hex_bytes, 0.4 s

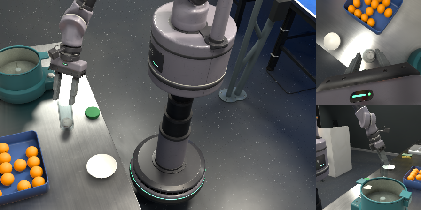R -233 931 962, -13 92 -37, -94 0 33, 48. Camera 1077, 6 69 72, 100 -9 0

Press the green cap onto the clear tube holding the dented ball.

5D57007028307F67906DF
